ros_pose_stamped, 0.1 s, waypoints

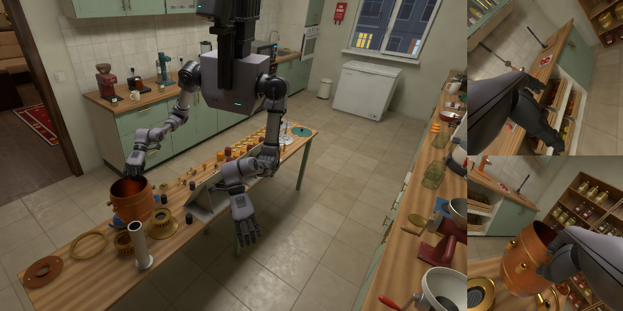R 428 -299 328, 32 12 -94, 88 32 34, 0, tips 16 34 125, 21 51 125, 5 46 122, -11 49 122, -33 73 110. L 538 287 381, 4 25 -97, -83 -53 -17, 96, tips 15 12 123, 26 -105 124, 5 -106 125, -16 -106 122, -40 -102 103. Base. Camera 1115 486 1117, -77 -33 -55, -41 91 4
right_pose: {position: {x: 0.4279, y: -0.2990, z: 0.3276}, orientation: {x: 0.566, y: 0.806, z: 0.143, w: 0.100}}
right_gripper: {position: 0.0000}
right_thumb: {thumb_x: 0.0160, thumb_y: 0.0339, thumb_z: 0.1247}
right_index: {index_x: 0.0208, index_y: 0.0510, index_z: 0.1250}
right_middle: {middle_x: 0.0050, middle_y: 0.0463, middle_z: 0.1216}
right_ring: {ring_x: -0.0109, ring_y: 0.0487, ring_z: 0.1221}
right_little: {little_x: -0.0334, little_y: 0.0726, little_z: 0.1096}
left_pose: {position: {x: 0.5384, y: 0.2866, z: 0.3809}, orientation: {x: -0.874, y: 0.468, z: 0.044, w: 0.121}}
left_gripper: {position: 0.0960}
left_thumb: {thumb_x: 0.0150, thumb_y: 0.0120, thumb_z: 0.1231}
left_index: {index_x: 0.0259, index_y: -0.1054, index_z: 0.1244}
left_middle: {middle_x: 0.0050, middle_y: -0.1062, middle_z: 0.1253}
left_ring: {ring_x: -0.0161, ring_y: -0.1063, ring_z: 0.1217}
left_little: {little_x: -0.0397, little_y: -0.1020, little_z: 0.1032}
base: {forward: 0.0000, left: 0.0000, turn_left: 0.000}

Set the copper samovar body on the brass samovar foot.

right_pose: {position: {x: 0.3518, y: -0.2638, z: 0.3037}, orientation: {x: 0.562, y: 0.804, z: 0.159, w: 0.113}}
right_thumb: {thumb_x: 0.0236, thumb_y: 0.0796, thumb_z: 0.0976}
right_index: {index_x: 0.0186, index_y: 0.0277, index_z: 0.1125}
right_middle: {middle_x: 0.0050, middle_y: 0.0434, middle_z: 0.1198}
right_ring: {ring_x: -0.0099, ring_y: 0.0422, ring_z: 0.1191}
right_little: {little_x: -0.0337, little_y: 0.0720, little_z: 0.1096}
left_pose: {position: {x: 0.5392, y: 0.2859, z: 0.3813}, orientation: {x: -0.873, y: 0.471, z: 0.041, w: 0.119}}
base: {forward: -0.0005, left: 0.0003, turn_left: 0.000}
